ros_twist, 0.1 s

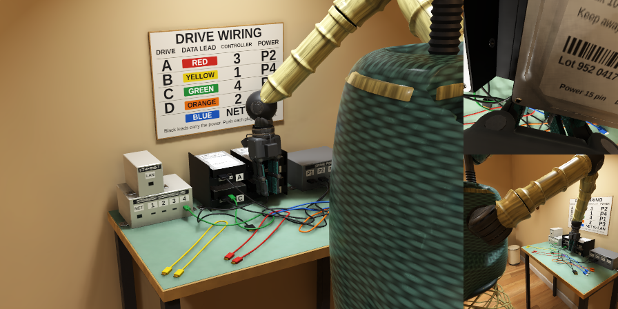R 718 -146 53, -13 1 -99, -10 -100 0, 23. Base. Camera -494 692 619, 82 -49 -30, -52 -85 -3

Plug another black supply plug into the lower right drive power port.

twist: {linear: {x: 0.007, y: -0.005, z: -0.001}, angular: {x: 0.00, y: 0.00, z: 0.00}}
gripper: {position: 0.013}
cmd_vel: {linear: {x: 0.000, y: 0.000}, angular: {z: 0.00}}
